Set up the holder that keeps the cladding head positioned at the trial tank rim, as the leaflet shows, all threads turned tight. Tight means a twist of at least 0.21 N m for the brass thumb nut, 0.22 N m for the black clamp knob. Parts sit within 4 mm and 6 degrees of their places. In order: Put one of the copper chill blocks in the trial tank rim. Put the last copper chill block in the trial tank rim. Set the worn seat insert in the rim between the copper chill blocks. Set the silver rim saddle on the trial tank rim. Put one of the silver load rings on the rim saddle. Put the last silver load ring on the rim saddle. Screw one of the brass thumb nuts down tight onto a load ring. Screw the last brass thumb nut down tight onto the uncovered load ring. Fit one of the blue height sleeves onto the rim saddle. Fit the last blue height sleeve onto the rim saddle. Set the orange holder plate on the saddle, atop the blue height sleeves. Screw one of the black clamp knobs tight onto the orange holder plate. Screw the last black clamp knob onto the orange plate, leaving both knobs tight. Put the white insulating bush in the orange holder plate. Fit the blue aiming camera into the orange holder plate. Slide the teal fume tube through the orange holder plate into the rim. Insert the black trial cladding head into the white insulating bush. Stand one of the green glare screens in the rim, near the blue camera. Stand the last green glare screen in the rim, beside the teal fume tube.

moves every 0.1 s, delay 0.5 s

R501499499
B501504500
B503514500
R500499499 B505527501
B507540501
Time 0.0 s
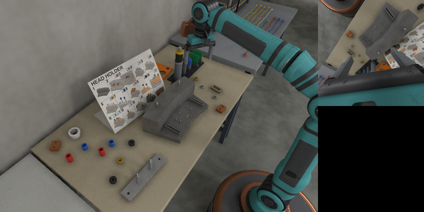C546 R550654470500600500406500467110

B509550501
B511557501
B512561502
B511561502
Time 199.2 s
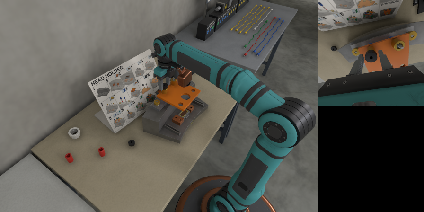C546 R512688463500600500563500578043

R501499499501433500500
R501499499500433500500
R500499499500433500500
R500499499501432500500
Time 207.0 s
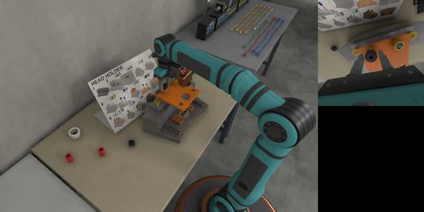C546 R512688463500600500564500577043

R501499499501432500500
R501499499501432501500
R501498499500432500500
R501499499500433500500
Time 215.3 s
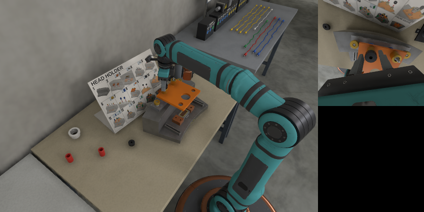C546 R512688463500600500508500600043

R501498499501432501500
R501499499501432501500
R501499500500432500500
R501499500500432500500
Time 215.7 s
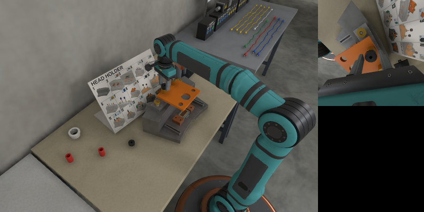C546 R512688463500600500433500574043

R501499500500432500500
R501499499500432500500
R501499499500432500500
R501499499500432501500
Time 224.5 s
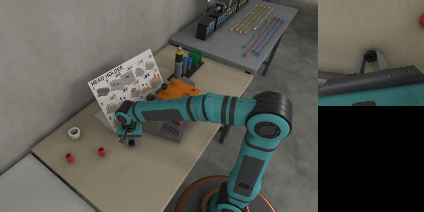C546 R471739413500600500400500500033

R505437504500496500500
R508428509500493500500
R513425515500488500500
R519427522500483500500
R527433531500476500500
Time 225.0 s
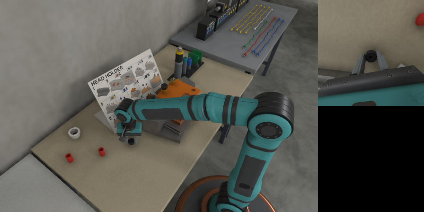C546 R471735413500600500400500500033

R533441539500469500500
R540453547500463500500
R544464553500458499500
R548472557501455499500
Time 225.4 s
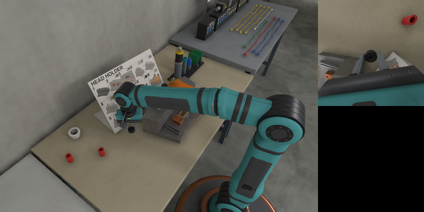C546 R473712415499600500400499493033

R549476559501454500500
R550477560501453500500
R550479560501453500500
R549480560501453499500
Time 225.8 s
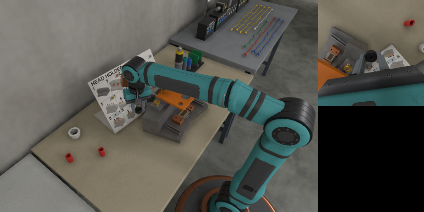C546 R483691428499600499408499460033

R548483558501455499500
R544488553501459499500
R539494546501464500500
R531504537501471499500
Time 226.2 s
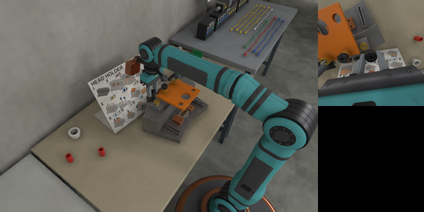C546 R499682448499600499442499418033

R523511528501478499500
R514515517500487499500
R507514508500493500500
R503510502
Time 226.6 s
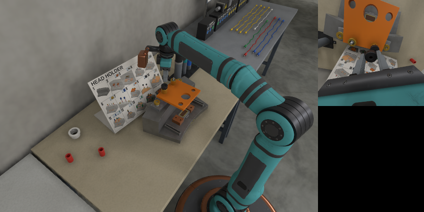C546 R515676468499600499493499400033

hold
hold
hold
hold
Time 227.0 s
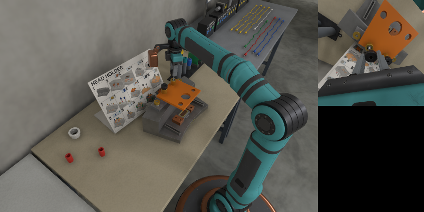C546 R524679479500600500522500402033

R500503500
R500508500501500499500
R500511500
R501511499
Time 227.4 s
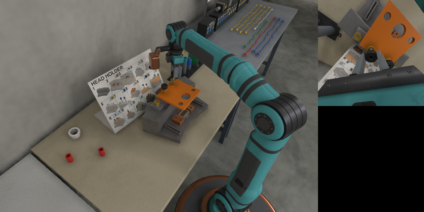C546 R525682479500600500524500403033

R501510499
R501509499
R500506499
hold
R501502499
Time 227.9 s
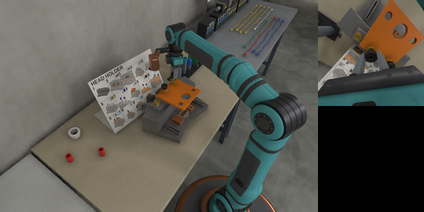C546 R524684480500600500524500403033

hold
hold
R501502499500523500500
R501502499500545500500
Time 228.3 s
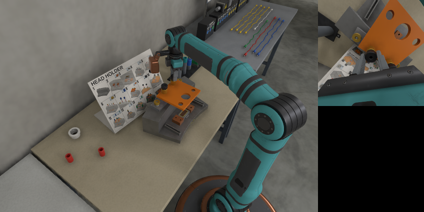C546 R524687480500600500524500403033

R501502499500562501500
R501502499500566501500
R501502499500567500500
R500502499500567500500
R500502499500568500500
R500502499500568500500
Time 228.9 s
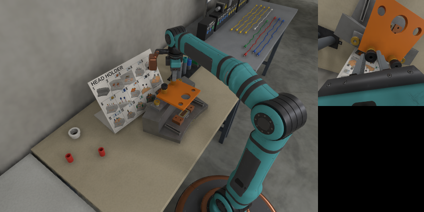C546 R524687480500600500493500400033

R500502499500568500500
R500502499500568500500
R500502499500568500500
R500502499500567500500
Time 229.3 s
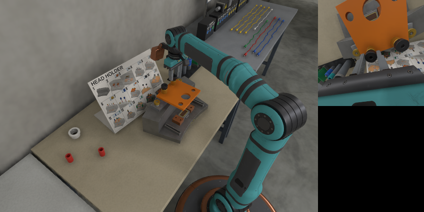C546 R524687479500600500424500435033

R500502500500567500500
R500502500500568500500
R500502500500568500500
R500502500500568500500
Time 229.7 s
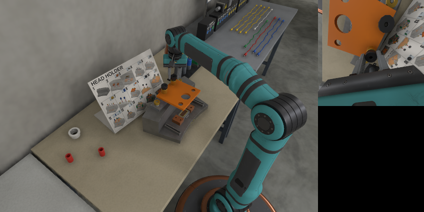C546 R524687479500600500401500511033

R500502500500568500500
R500502500500568500500
R501502500500567500500
R501502500500567500500
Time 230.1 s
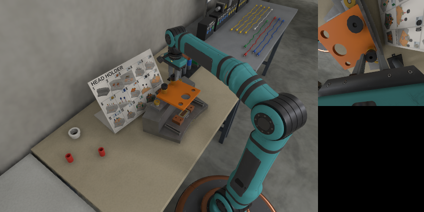C546 R524687479500600500439500579033

R501502500500564500500
R501502500500546500500
hold
hold
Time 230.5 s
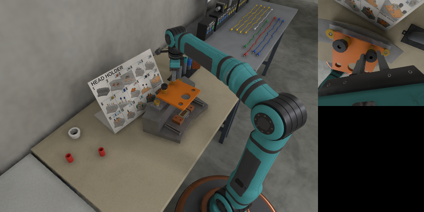C546 R524687480500600500515500599033

hold
hold
R501502500500501500510
hold
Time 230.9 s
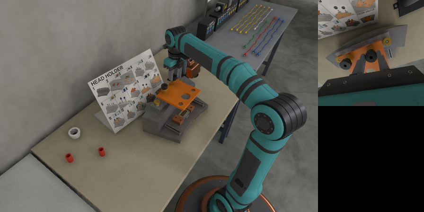C546 R524687480500600500573500568033

hold
hold
R500498498500496500500
R500497498500477500500
R501497498500456500500
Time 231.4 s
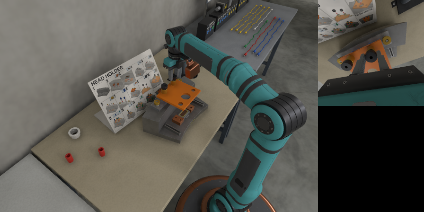C546 R524687480500600500575500566039

R501497499501440500500
R501498499501434500500
R501498499500433500500
R501499499500432500500
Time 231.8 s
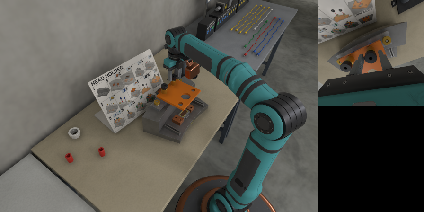C546 R524688480500600500575500566043

R501499499500432500500
R500499499501432500500
R500499499501433500500
R500499499501433500500
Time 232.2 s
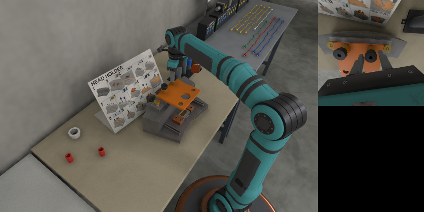C546 R524688480500600500523500597043

R501499499500433500500
R501498499500433500500
R501498499500433500500
R501499499500432500500
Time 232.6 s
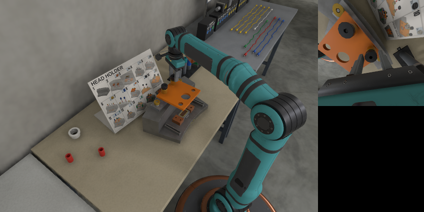C546 R524688480500600500445500584043

R501499499500432500500
R501499500500432500500
R501499500500433501500
R501499499500433501500
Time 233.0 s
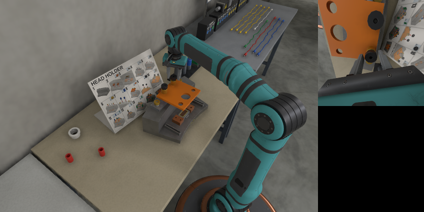C546 R524688480500600500402500518043

R501499499500433500500
R500498499500433500500
R500499499500432500500
R500499499499432500500
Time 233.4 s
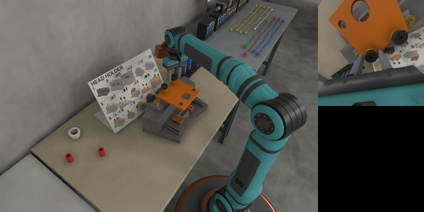C546 R524688480501600500419501441043

R501499499500432500500
R501499500500433500500
R501499500500433500500
R501499499500433499500
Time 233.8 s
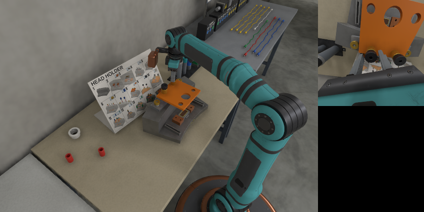C546 R524688480500600501487501401043

R500499499500433499500
R500498499500440499500
R500498499500451500500
R501499499500468500500
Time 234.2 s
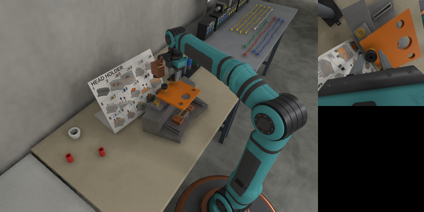C546 R524688480500600501564501423043

R501499499500484500500
hold
hold
hold
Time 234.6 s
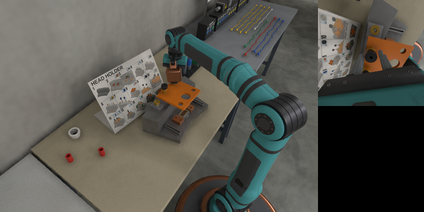C546 R524688480500600500600500491043

R501499499500500500500
R501499499500500500460
R501499499500500500460
R500499499500500500460
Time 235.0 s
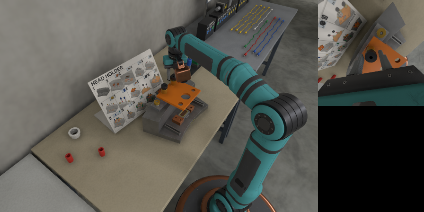C546 R524688480500600500598500519043

hold
R501499499500504500500
R501499500500523500500
R501499500500545500500
R501499500500560500500
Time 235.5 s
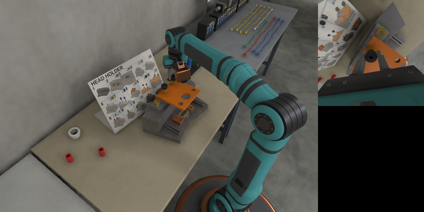C546 R524688479500600500598500519033

R501499499500566500500
R501499499500568500500
R501499499500569500500
R501499499500569500500
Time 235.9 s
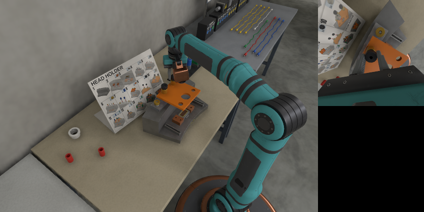C546 R524688480500600500600500505033

R501499499500569500500
R501499499500568500500
R501499499500568500500
R501499499500568500500
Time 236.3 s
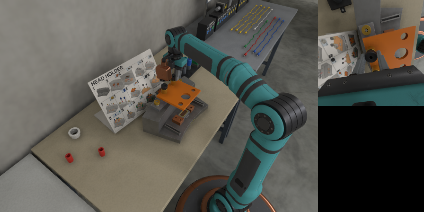C546 R524688480500600500574500433033

R501499499500568500500
R501499499500568500500
R501499499501569500500
R501499499501569500500
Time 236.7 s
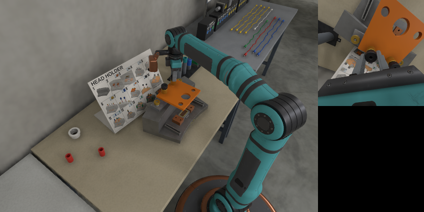C546 R524688480500600500501500400033

R501499499500569500500
R501499499500568500500
R501499499500568500500
R501499499500568500500
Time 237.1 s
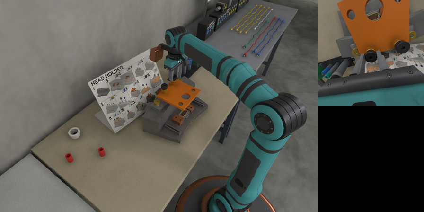C546 R524688480500600500428500431033

R501499499500568500500
R501499499500568500500
R501499499500569500500
R501499499500569500500
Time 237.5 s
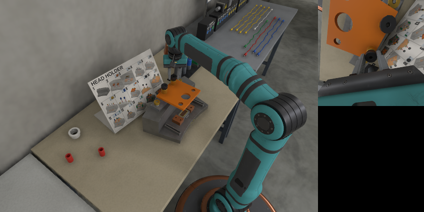C546 R524688480500600500400500507033

R501499499500569500500
R501499499500568500500
R501499499500568500500
R501499499500568500500
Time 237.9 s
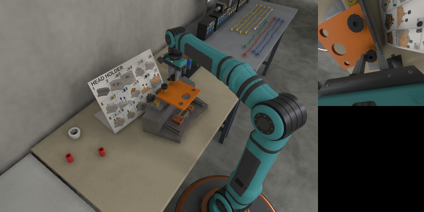C546 R524688480500600500437500577033

R501499499500565500500
R501499499500546500500
hold
hold
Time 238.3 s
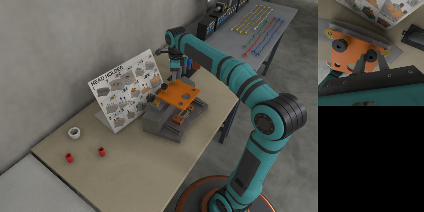C546 R524688480500600500514500599033

hold
hold
R501499499500500500510
hold
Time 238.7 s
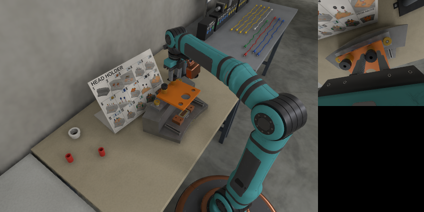C546 R524688480500600500573500568033

hold
hold
R500499500500497500500
R500499500500478500500
R500499500500456500500
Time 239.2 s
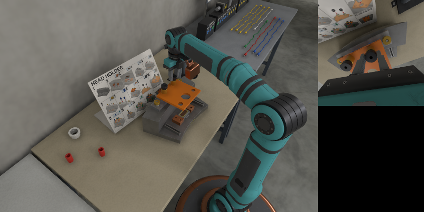C546 R524688480500600500575500566034

R501498499500440500500
R501498499500434500500
R501499499501433500500
R500499499501432500500
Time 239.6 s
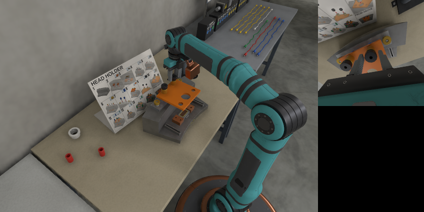C546 R524688480500600500574500568043

R500499499501432500500
R501499499500432500500
R501499499500433500500
R501499499500433500500
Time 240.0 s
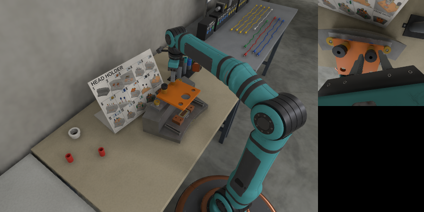C546 R524688480500600500514500599043

R500499499501433500500
R500499499501432500500
R501499499500432500500
R501498499500433500500
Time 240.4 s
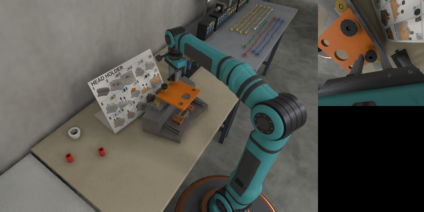C546 R524688480500600500437500578043

R501498499500433500500
R501499499500433501500
R501499499500432500500
R501499500500432500500
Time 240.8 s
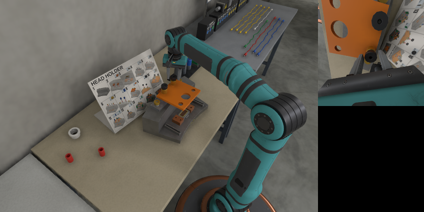C546 R524688480500600500400500508043

R500499499500433500500
R501499499499433500500
R501499499499433500500
R501499500500432500500
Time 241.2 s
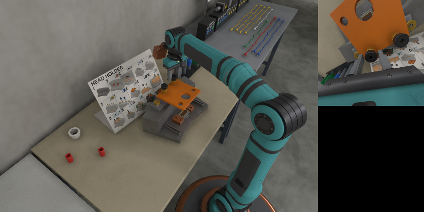C546 R524688479500600500426500433043

R500499500500433500500
R500498499500433500500
R501498499500433500500
R501499499500432500500
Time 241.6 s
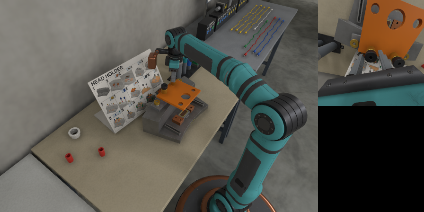C546 R524688479500600500497500400043

R501499499500433499500
R500499499500440499500
R500499499500451499500
R501499499500468500500
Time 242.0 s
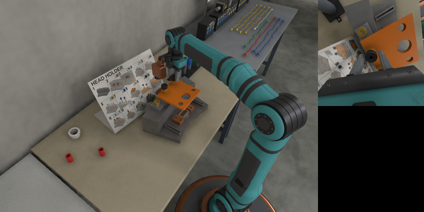C546 R524688480500600501571500429043

R501499499500484500500
hold
hold
R500499500500500500500
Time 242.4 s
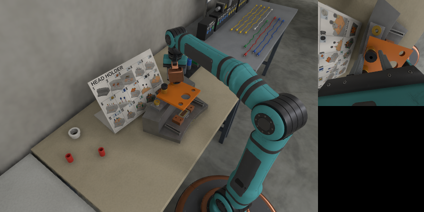C546 R524688480500600501600500498043

hold
hold
hold
R501499499500500500460
